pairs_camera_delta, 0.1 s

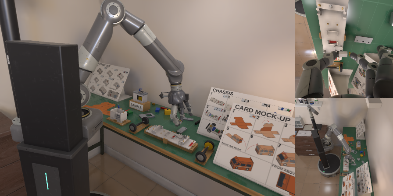R 175 121 991, 13 96 26, 54 -29 79, 38, tips 0 -32 176, 30 104 172, 0 29 178, -30 104 172. Base. Camera 539, 7 -94 -33

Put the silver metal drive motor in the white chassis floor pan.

position x=+9 y=+34 z=-13 rotation rx=-2.9 ry=+3.2 rz=+2.5 grip=-15 thumb thumb_x=+0 thumb_y=+5 thumb_z=-1 index index_x=+0 index_y=-2 index_z=+1 middle middle_x=+0 middle_y=-7 middle_z=-2 ring ring_x=+0 ring_y=-2 ring_z=+1 | base forward=+0 left=+0 turn_left=+0.0
